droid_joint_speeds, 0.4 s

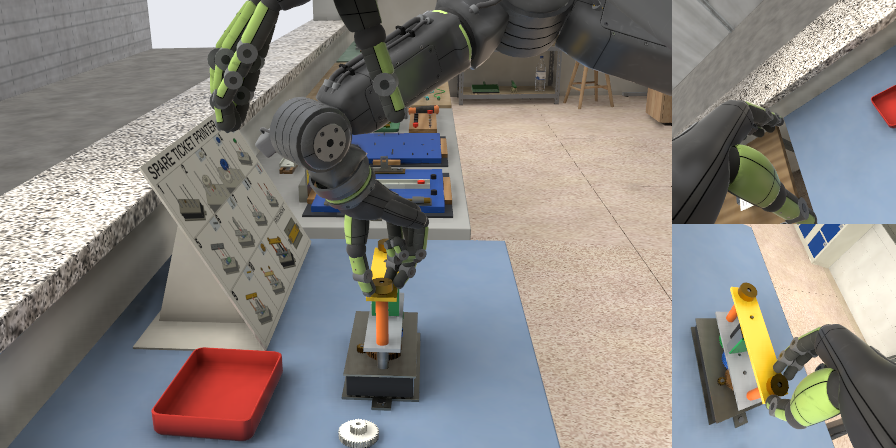R joints 112 12 -136 65 126 -103 173, 503 -212 153, -1 0 -100, -74 -68 1, 25, tips 15 27 125, 23 68 126, 6 67 125, -10 40 66, -21 39 60. L joints 112 21 -73 80 -106 98 -124, 551 68 410, 0 0 -100, -100 0 0, 96, tips 15 12 123, 21 -106 124, 4 -106 125, -13 -107 122, -28 -104 102. Torso joints 417. Base. Camera 503 619 513, 6 -94 -33, -100 -5 -3

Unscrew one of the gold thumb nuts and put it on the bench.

[0.02, 0.03, 0.05, 0.12, -0.14, 0.04, -0.10, 0.94, 0.000, -0.003, -0.002, 0.000, -0.023, 0.000, 0.000, -0.018, 0.000, 0.000, 0.000, 0.000, 0.000, 0.000, 0.000, 0.00, 0.00, 0.00, 0.01, 0.00, 0.00, 0.00, 0.00, 0.000, 0.000, 0.000, 0.000, 0.000, 0.000, 0.000, 0.000, 0.000, 0.000, 0.000, 0.000, 0.000, 0.000, 0.000, 0.001, 0.000, 0.000, 0.000]
